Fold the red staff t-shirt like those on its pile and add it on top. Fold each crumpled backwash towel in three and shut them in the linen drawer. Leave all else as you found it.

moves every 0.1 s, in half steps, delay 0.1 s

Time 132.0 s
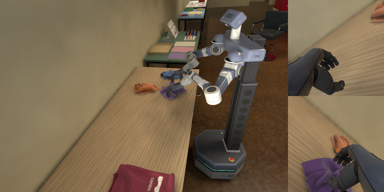C533 R557707621483598504405483525044t515517624i521576625m504577625r488577622l472578609e603674688 L542707563483598501598517492044t515482624i521424625m504423625r487423621l472421609e593659482

R485502524500502497500t500502500i500497500m500497500r500498500l500497500 L503506527501492498500t500498500i500503500m500503500r500502500l500502500
R469506555499502494500t500503500i500498500m500499500r500497500 L503512560501482496500t500497500i500502500m500501500r500503500l500503500
R462508571498502493500t501510499i500494499m500497499 L503514580500480493500t500489498i500506499m500503499e431522593
R462508571496502495500t500503500i500498500m500499500 L503512580500480493500t500498500i500502500m500501500e440516595
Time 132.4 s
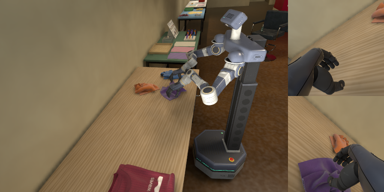C533 R554708625485599504405485525041t515519624i521574625m504575625r488575622l472576609e607674693 L542708568484599501599516498041t515481624i521426625m504425625r487425621l472423609e587662489

R463508567498502496500t501510498i500494499m500496499 L504512572500480493500t500491498i500506499m500504499e451518596
R466508562499502494500t500497501i500501501m500499501 L504512568502480494500t500504501i500499500m500501500e461518596
R465506561499504494500i500502500 L504514568501480496500i500498500e468514593
R463506563499504494500t499494501 L503514570501480496500m500499501e475512594
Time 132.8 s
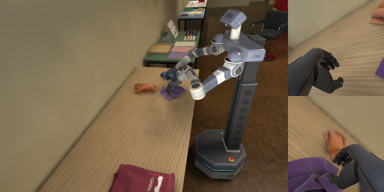C533 R545710641490599503404490527030t516526623i521570625m504572625r488574622l472576609e615672700 L542711585490599499599510514030t515474623i521430625m504428625r487426621l472424609e576666510

R464508565498502496500 L502512571502480494500e482510594
R466510562498502496500 L503516567502480494500e490510590
R477524545499502494500 L503526552501478496500
R490538527 L504534538502478497500
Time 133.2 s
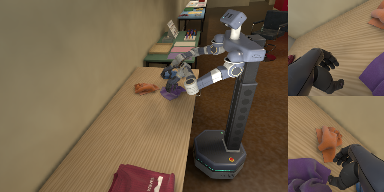C533 R537713655495600501404495529038t515521624i521573625m504573626r488574622l472576609e620670704 L543715600495600499595506529037t515479624i521427625m504427625r487426621l472424609e572668530

R497546518500500497500e510512500 L503538530502478497500
R495548516500500497500 L504540528502478497500
R494548518498500496500 L506540529502478497500
R497544518498500496500 L504536528502480497500
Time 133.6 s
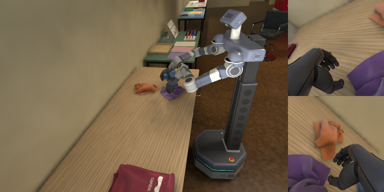C533 R535722660498600501404498529038t515520624i521573625m504573626r488574622l472576609e622672704 L543724608498600499589502545037t515479624i521427625m504427625r487426621l472424609e573673543

R499526512 L502522517501488498500
hold
hold
hold
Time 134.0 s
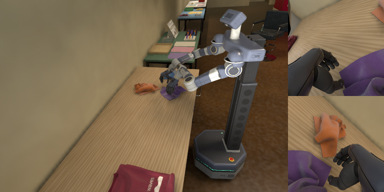C533 R534729663500600500404500529038t515520624i521573625m504573626r488574622l472576609e623674703 L544729613500600499584501554037t515479624i521427625m504427625r487426621l472424609e575675550

hold
hold
R501498498
hold
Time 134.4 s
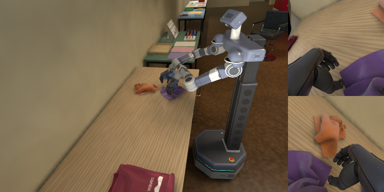C533 R534729663500600500404500529038t515520624i521573625m504573626r488574622l472576609e623675703 L544729612500600500584501554037t515479624i521427625m504427625r487426621l472424609e575675549

hold
R501512498 L502514497
R500530500 L501532496e504508501
R500538503 L499538494e504510501
R500538503e499512494 L499536494e507512500
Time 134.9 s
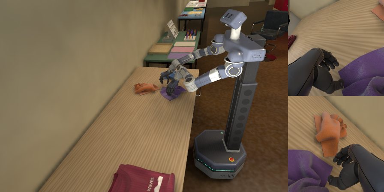C533 R534732663500600500404500529038t515520624i521573625m504573626r488574622l472576609e623676702 L544732612500600500584500554037t515479624i521427625m504427625r487426621l472424609e576676549

R502536501e500512493 L501538496e509514502
R502534501e499512492 L501536496
R501524498 L501524496
R501512498 L502512497
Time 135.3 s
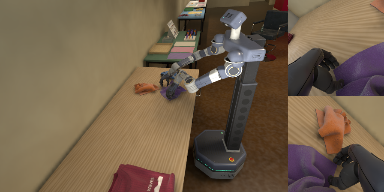C533 R534740664500600500404500529038t515520624i521573625m504573626r488574622l472576609e624679701 L543741612500600500584500554037t515479624i521427625m504427625r487426621l472424609e577679549

R501506498 L501508498
R503508500 L501508498
R503508500 L501506498
R501506498 L501506498
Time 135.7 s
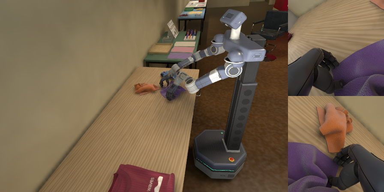C533 R533743664500600500404500529038t515520624i521573625m504573626r488574622l472576609e624680700 L543743611500600500584500554037t515479624i521427625m504427625r487426621l472424609e578680550

R501504498 L501506498
R501504498 L503506500501498498500
Rm500501499 Li500500501
hold
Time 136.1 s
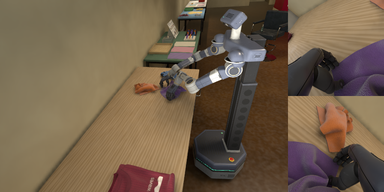C533 R533744664500600500404500529038t515520624i521573625m504573626r488574622l472576609e624680700 L543744612499600500584501554037t515479624i521427625m504427625r487426621l472424609e578680550

Rt500504500i500497500m500496500r500496500l500495500 Lt500496500i500503500m500504500r500504500l500504500
R504502498t500512500i500489500m500489500r500488500l500488500 L504506501t500489500i500511500m500512500r500512500l500512500
R507502498 L507506500t500494500i500507500m500506500r500507500l500507500
R508504496t501503500i500499500m500499500r500495500l501496500 L509506502t501491499i500506499m500501500r500506500l500505500
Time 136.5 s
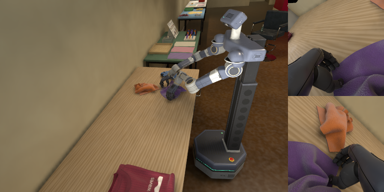C533 R534744664500600500404500529027t515525624i521567625m504567625r488567622l472568609e624680700 L543744612499600500584501555026t514474624i521432626m504433625r487433622l472431609e578680550

R508504496t501511497i500495498m500498499r500496500l501496500 L509506502t502483495i500510497m500503498r500505500l500505500
R508504496t502519494i500491497m500495499r500496500 L509506502t503478493i500513496m500506498
R508502496t502521493i500488497m500493498l500496500 L509504502t502482494
R508500496t502514495 L509502502r500502500l500502500
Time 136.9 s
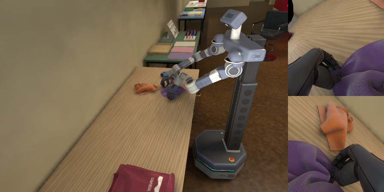C533 R535744664500600500404500529005t516540621i521559623m504561624r488560622l473563609e625681700 L544744613500600500584500555004t516459621i521442623m504438623r487439621l472437609e579680551

R508500496t501509496i500493498m500497499r500498500l500498500 L509502502t501490496i499507498m500503499r500502500l500502500
R507500498t501509497l500498500 L507502500r500502500
Ri499492498m500497500r500498500 Lt501490496i499508498m500504500r500502500l500502500
Rl500498500
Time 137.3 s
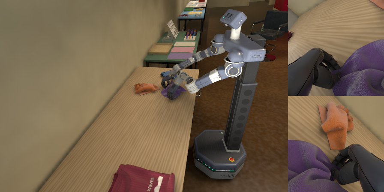C533 R536744663500600500404500529001t516543621i521559624m504559623r488558622l473560609e626681700 L545744613500600500584500555003t516458621i521442624m504439623r487441621l472439609e579681551

Rt501507498i499493498r500498500l500498500 Li500508498m501504500r500502500l500502500
Rt501506498i500493498r500498500 Lt501491497r500502500
Rt501508497i500492498m500497500 L506504499t501490497m500504499l501502500
R504500498t501509497i500491498l500499500 Lm500504499r500502500
Rr500499500 L507504500t501489496i500508497
R504502498t501511496i500491497m500496499l500498500 Li500509497l500501500
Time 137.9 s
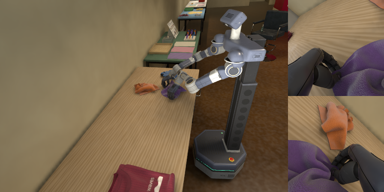C533 R536744663500600500404500529000t516542621i521559625m504557624r488555622l473558609e626681700 L545744613499600500584500555003t516459622i521442624m504440624r487444622l473442609e579681551

Ri499490497r500498500l500498500 Lm500504499
hold
Rt501512496m500496499l500499500
Rt501512495r500499500l500499500 Lr500501500l500501500
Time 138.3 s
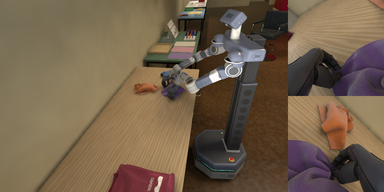C533 R536744663500600500404499529000t516542622i520558625m504556624r488554622l472555609e627682701 L546744613499600500584500555002t517459622i522442624m504440624r487445622l473443609e579681551

Ri500490496r500499500
Rt501513495i500489496m501495498l500499500
R504500498r500499500 L504502501m500505498
R502490497 L504492498500502500500
R500478497t501513495 L501480496500504500500t501488495
R500470497500498500500 L499472494i499510497
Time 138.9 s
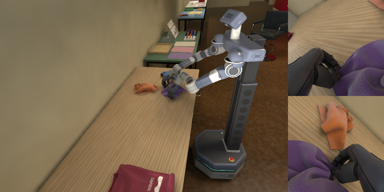C533 R537743663500600500404500529000t516543622i521558625m504556625r488552622l472554609e627681701 L546743613500600500584501554002t516459622i522442625m504441624r487446622l473444609e579681551

R500468497l500499500e491480508 L499468494500502500500
R500468497500498500500 L499468494500504500500
R500466497 L499468494500504500500r500501500l500501500e489482492
R503460500502496501500 L496460492500508500500
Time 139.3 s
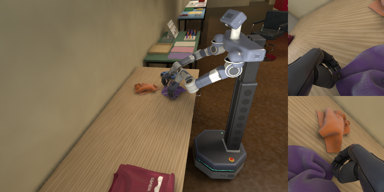C533 R536736663500600500404500528000t516543622i521558625m504556625r488552622l472553609e626678702 L545736612500600500586500551002t516459622i521443625m504442624r487446622l473444609e577679549

R504450498502494504500 L494450488500512503500t501487495
R505444496501494506500 L494446485499514504500
R505442496501494506500e502472514 L492444487496514505500
R504444498502494504500r500499500 L492444487498514503500m501504499
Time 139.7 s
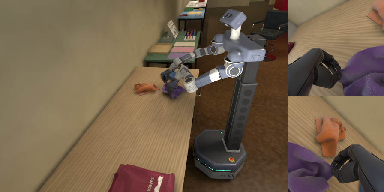C533 R536725663497600501403497524000t516543622i521558625m504556625r488552622l472553609e626674705 L543725610497600499590503544002t517459622i521443625m504442624r487447622l472445609e574674545

R504446498500494503500 L492446487499516504500e485468476
R504446498499494504500 L492446487499516504500i499510497
R504444498501492506500 L495446486498514503500m500504499
R504444498502492504500e500470510 L495444486498514503500
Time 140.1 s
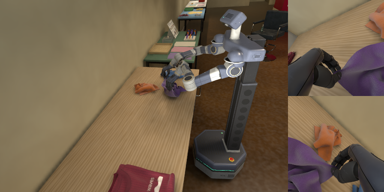C533 R537713663494600501402494520000t516543622i521558625m504556625r488551622l472553609e627668708 L541714608494600498594506533002t517459622i521443625m505442624r487447622l472445609e571668540

R504448498502494504500i499488496e498470509 L494448488499514504500i499511496m500504498r500501500l500501500
R502468497 L496468492t500486494m500505498
hold
Rm500495498
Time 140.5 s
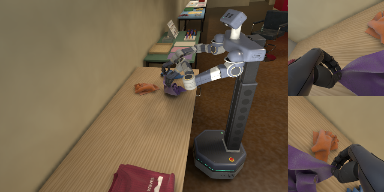C533 R537705663491600502402491516000t516543622i521558625m504556625r488551622l472553609e628663709 L540705606492600498596508526001t517459622i521443625m504443624r487448622l472446609e570663536

hold
R502498497t501514494
R504478495500500503500 L500478493500504503500
R503446492501498506500 L497448488499508504500
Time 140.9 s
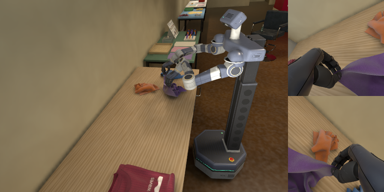C533 R537704663491600502402491516000t516543622i521558625m504556625r488551622l472553609e628663709 L540705606492600498596509525001t517459622i521443625m504443624r487448622l472446609e570663536

R504426491501496506500e492466507 L494428485500510507500e492460484
R504424491501496506500e492460507 L492422484500510507500
R503424490500496507500e492464504 L492422484500510507500
R503424490501498506500e489468502 L492424484500510507500
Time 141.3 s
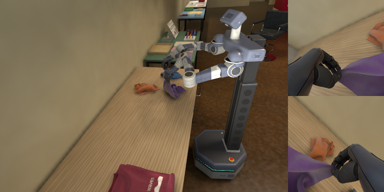C533 R537689661486599502402486513000t516543622i520558626m504556625r488551622l472553609e627657711 L538689603486599498597514518001t517459622i521443625m504443624r487448622l472446609e568656532

R504424491502498507500e489466502 L494424485498512506500
R504424491501496508500e493462500 L492424484498510506500
R504422491500496507500e494464501 L492424484500510507500
R503422492501498506500e491462498 L492424484500510507500e500480490
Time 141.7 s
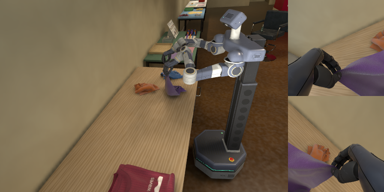C533 R537672660481598502402481511000t516543622i520558626m504556625r488551622l472553609e626649711 L535672600481598498598519510001t517459622i521443625m504443624r487448622l472446609e568647528

R502426491501498506500 L493426482500512507500
R502424491501496508500 L492424484500512507500e505454476
R501422488501498508500e489462494 L493424482500508507500
R500420487501500508500e486456492 L495420484501506508500
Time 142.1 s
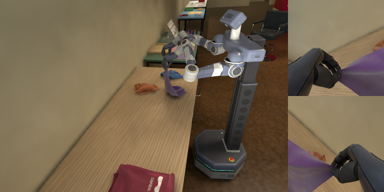C533 R537656658476597502403476509000t516543622i521558626m504556625r488551622l472553609e624642711 L533656597476597500597524502001t517459622i521443625m504443624r487448622l472446609e568640524

R496420485501500508500 L495420484501504508500
R496422485501500508500e469476482 L495422484500504510500t500486495
R496420485501500508500e464486481 L493420482500504510500
R495420486501500508500e460490477 L493420482500504507500
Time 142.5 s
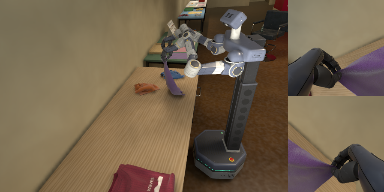C533 R536638656470595503405470509000t516543622i521558626m504556625r488551622l472553609e620633709 L531639594470595501595530498001t517459622i521443625m504443625r487448622l472446609e569630521

R495420486501500508500e451496471 L495420484500504507500t500486494r500501500
R497420488501500508500e448496466 L496422482501506508500l500501500
R498420486501500508500e447496463 L496420482500506510500
R496420485501500508500e448490459 L495420484500504510500t500486494
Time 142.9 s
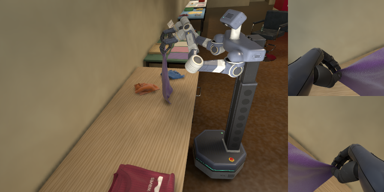C533 R534621653464593503407464508000t516543622i521558626m504556625r488551622l472553609e610632703 L529621591464593502593536495001t518459622i521442626m504443625r487448622l472446609e572622520

R496420485501500508500e451484456 L495420484501504508500e507476508
R496420485501500508500e455480454 L495420484501504508500e498494519
R498442489502500507500e469486465 L497444488501504508500e495502516
R501476496 L500476493e497504508
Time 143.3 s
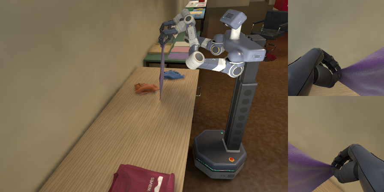C533 R533603650459591504409458508000t516543622i521558626m504556625r488551622l472553609e600628693 L527604588459591504591541492001t518459622i521442626m504443625r487449622l472447609e573617521

hold
R503498500
R503498500499500502500
L503498500
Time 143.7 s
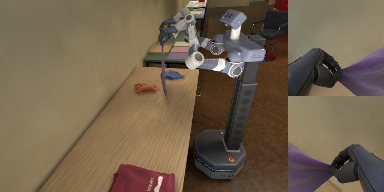C533 R533602650458591504410458508000t516543622i521558626m504556625r488551622l472553609e598627691 L527603587458590504590543492001t518458622i521442626m504443625r487449622l472447609e573617522

hold
hold
hold
hold
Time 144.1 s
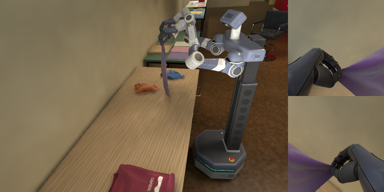C533 R532602650458590504410457508000t516543622i521558626m504556625r488551622l472553609e598627691 L527603587458590504590543492001t518458622i521442626m504443625r487449622l472447609e573617522

hold
hold
hold
Le494510511
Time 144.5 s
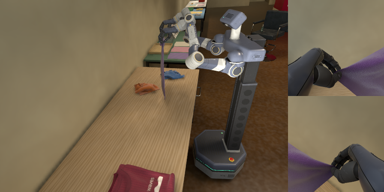C533 R532602650458590504410457508000t516543622i521558626m504556625r488551622l472553609e598627691 L527603587458590504590543492001t518458622i521442626m504443625r487449622l472447609e573617522

Le487524525
Le484534535
Le486532532
hold
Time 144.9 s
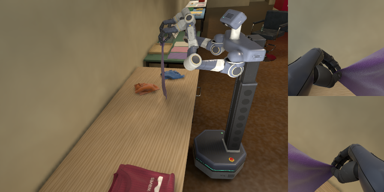C533 R532602650458591504410457508000t516543622i521558626m504556625r488551622l472553609e598627691 L527603587458590504590543492001t518458622i521442626m504443625r487449622l472447609e571622527

hold
hold
hold
hold
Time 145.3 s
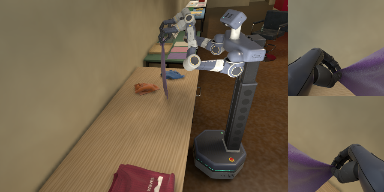C533 R533602650458590504410457508000t516543622i521558626m504556625r488551622l472553609e598627692 L527603587458590504590543492001t518458622i521442626m504443625r487449622l472447609e570624529

hold
Re480516483
Re465528467
Re465528464 L502500497
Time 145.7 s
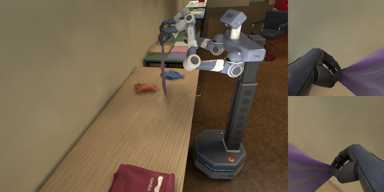C533 R533602650458590504410457508000t516543622i521558626m504556625r488551622l472553609e596629690 L527602588457590504590543492001t518458622i521442626m504443625r487449622l472447609e570623529

hold
Re490506487
hold
hold
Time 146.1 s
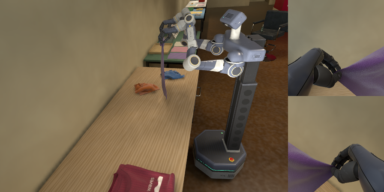C533 R532602650458591504410458508000t516543622i521558626m504556625r488551622l472553609e592633685 L527603587458590504590543492001t518458622i521442626m504443625r487449622l472447609e570624529

hold
hold
B501502499
B504509497
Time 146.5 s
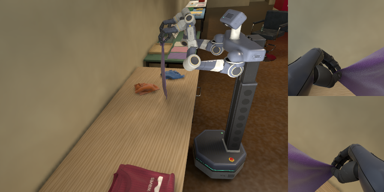C533 R532602650458591504410458508000t516543622i521558626m504556625r488551622l472553609e591633685 L527603587457590504590543492001t518458622i521442626m504443625r487449622l472447609e570624529

B507519494
B511528491
L498500486501500498500 B514536489
L498500489 B517543487
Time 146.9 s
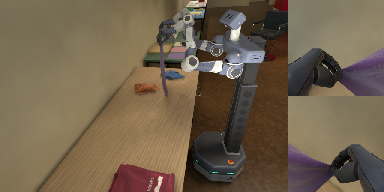C533 R530602645458590504410457510000t516543622i521558626m504556625r488551622l472553609e589633679 L523602582458590505590543490001t518458622i521442626m504443625r487449622l472447609e565624523

B520549485
B522554483
B524557481
B525560480
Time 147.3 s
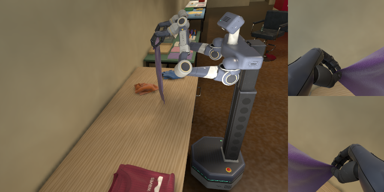C533 R521602630458590507411457514000t516543622i521558626m504556625r488551622l472553609e583633662 L511603567458591507589542485001t518458622i521442626m504443625r487449621l472447609e552624508

B525562480
B525563480
B525562481
B525560481
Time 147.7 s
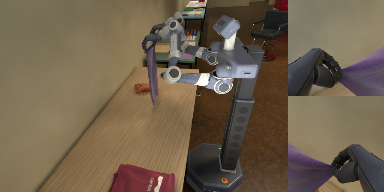C533 R510602612458591509412457520000t516543622i521558626m504556625r488551622l472553609e574633642 L496603551459591510588542480001t518458622i521442626m504443625r487449622l472447609e533623489

B523556482
B521552484
B519546486
B516539487
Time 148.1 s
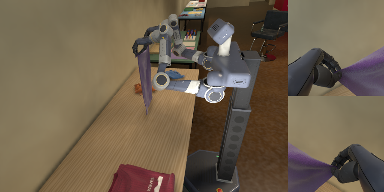C533 R499602597459591512413458524000t516543622i521558626m504556625r488551622l472553609e564633623 L481603536460591512587542475001t518458622i521442626m504443625r487449622l472447609e515623473

B512532490
B509524493
B506515495
B503506497
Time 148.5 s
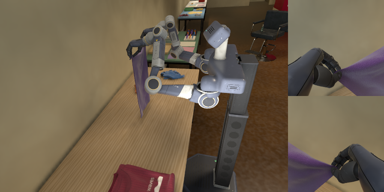C533 R493602589459591513414457527000t516543622i521558626m504556625r488551622l472553609e558633612 L474603529460591513587542473001t518458622i521442626m504443625r487449622l472447609e505623464

hold
hold
hold
hold
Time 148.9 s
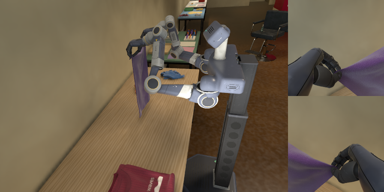C533 R493602590459590513414457527000t516543622i521558626m504556625r488551622l472553609e558633611 L474602530460591513586542472001t518458622i521442626m504443625r487449622l472447609e503623463

hold
hold
hold
hold
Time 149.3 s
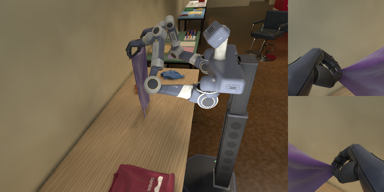C533 R492602589459591513414457527000t516543622i521558626m504556625r488551622l472553609e558633611 L473603529460591513586542473001t518458622i521442626m504443625r487449622l472447609e503623463

hold
R470502497 L471502496
R436504495502500501500 L438504493500500503500
R423508493 L422508494
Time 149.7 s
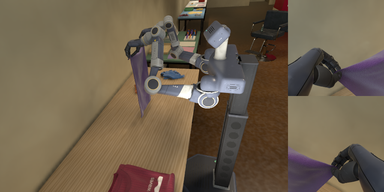C533 R488603590459590513414457527000t516543622i521558626m504556625r488551622l472553609e557633610 L469603530460591513586542473001t518458622i521442626m504443625r487449621l472447609e503624463

R423506493500500503500 L424508496
R426506495 L428504494502500504500
R431504496502500504500 L432502494
R431502496 L432504494e499502494
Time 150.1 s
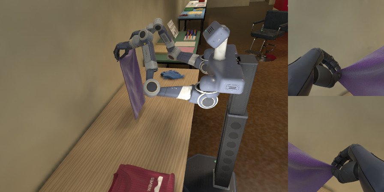C533 R471605589459590513414457527000t516543622i521558626m504556625r488551622l472553609e551633605 L452605529458590513586544473001t518458622i521442626m504443625r487449621l472447609e502627462

R429504495502500504500 L429506495500498503500
R426506495 L426504495502498504500
R426506495499500504500e479488464 L428506496
R428504496499500504500e480482463 L428506496
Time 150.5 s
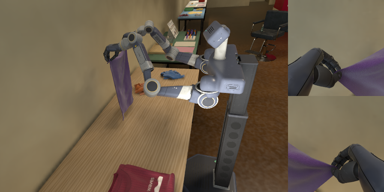C533 R454606588458590514414456527000t516543622i521558626m504556625r488551622l472553609e546631598 L435606528457589513585545474001t518458622i521442626m504443625r487449621l472447609e502627462

R430502497502500504500e479480454 L430504497502500504500
R429502495502500504500e478472446 L432502497501500506500
R434504495 L437502498
R460500497 L461500499
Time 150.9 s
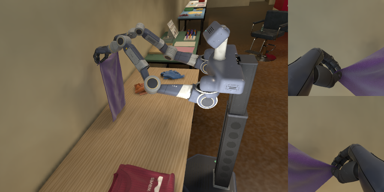C533 R437608588457589514415455526000t516543622i521558626m504556625r488551622l472553609e542625588 L419608527456589513585546473001t518458622i521442626m504443625r487449621l472447609e503625466

hold
hold
R507496500500500503500 L507496500
R506498499500500503500
